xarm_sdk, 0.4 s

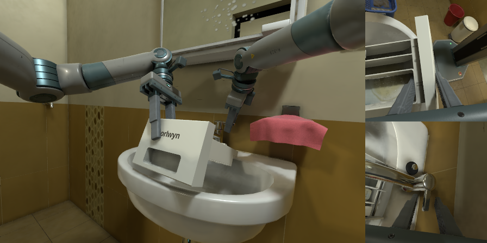R 869 154 237, 52 36 -77, 83 0 56, 42. L 554 210 220, -35 -40 -85, -94 7 35, 45. Camera 235 -77 299, 81 58 -9, 59 -81 4
right.set_servo_cartesian([868.9, 154.4, 237.5, 144.2, -17.3, 102.2])
right.set_gripper_position(278)
left.set_servo_cartesian([553.9, 210.1, 219.6, 157.8, -23.5, -85.3])
left.set_gripper_position(302)

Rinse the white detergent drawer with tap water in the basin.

right.set_servo_cartesian([842.2, 135.1, 276.7, 143.2, -16.3, 104.5])
left.set_servo_cartesian([554.4, 209.9, 221.0, 158.4, -23.8, -85.6])
left.set_gripper_position(237)
